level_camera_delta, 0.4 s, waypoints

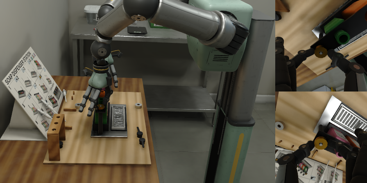R -128 606 1375, 0 100 0, 59 0 -81, 27, tips 0 -23 145, 23 77 145, 0 21 146, -23 80 144. L -114 605 1127, 0 100 0, 63 0 77, 27, tips 0 23 144, 23 -84 143, 0 -22 146, -23 -82 144. Base. Camera 764, 3 43 90, 100 -6 0

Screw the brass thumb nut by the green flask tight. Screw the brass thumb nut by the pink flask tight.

R499498500500399500508t500497499i500502499m500505500r500502499 L500500499500399500508t500504500i500499500m500496500r500496498 B500500500
